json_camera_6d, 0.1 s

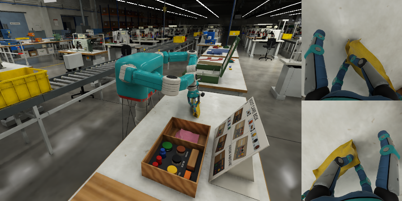R 318 37 1117, 23 89 38, -94 11 31, 0, tips 0 -4 124, 75 0 122, 0 9 124, -76 0 122. L 373 -56 1316, 23 90 37, 95 -11 -30, 0, tips 0 1 125, 76 0 122, 0 -12 125, -75 0 122. Base. Camera 616, -1 -90 -43
{"right": {"position": [0.318, 0.037, 1.117], "rotation": [-0.234, 0.433, -0.871, -0.944, 0.112, 0.310], "gripper": 0.000, "thumb": [0.000, -0.004, 0.124], "index": [0.075, 0.000, 0.122], "middle": [0.000, 0.009, 0.124], "ring": [-0.076, 0.000, 0.122]}, "left": {"position": [0.373, -0.056, 1.316], "rotation": [0.231, -0.423, 0.876, 0.946, -0.113, -0.303], "gripper": 0.000, "thumb": [0.000, 0.001, 0.125], "index": [0.076, 0.000, 0.122], "middle": [0.000, -0.012, 0.125], "ring": [-0.075, 0.000, 0.122]}, "base": [0.000, 0.000, 0.000]}

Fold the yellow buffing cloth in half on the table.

{"right": {"position": [0.300, 0.047, 1.126], "rotation": [-0.234, 0.430, -0.872, -0.935, 0.147, 0.323], "gripper": 0.000, "thumb": [0.000, 0.011, 0.115], "index": [0.075, 0.000, 0.122], "middle": [0.000, -0.010, 0.112], "ring": [-0.075, 0.000, 0.122]}, "left": {"position": [0.355, -0.047, 1.325], "rotation": [0.231, -0.424, 0.876, 0.940, -0.137, -0.314], "gripper": 0.000, "thumb": [0.000, -0.013, 0.116], "index": [0.076, 0.000, 0.122], "middle": [0.000, 0.009, 0.112], "ring": [-0.075, 0.000, 0.122]}, "base": [0.000, 0.000, 0.000]}
